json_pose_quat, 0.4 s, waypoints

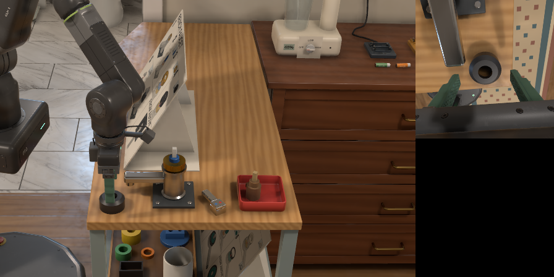R 455 -234 59, 0 0 -100, 21 -98 0, 80. Base. Camera 833 -1473 1031, -11 83 -54, 99 16 5
{"arm": {"position": [0.455, -0.234, 0.059], "rotation": [0.002, 0.994, 0.107, 0.001], "gripper": 0.080}, "base": [0.000, 0.000, 0.000]}

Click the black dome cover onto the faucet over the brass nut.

{"arm": {"position": [0.457, -0.236, 0.017], "rotation": [0.001, 0.994, 0.106, 0.000]}}
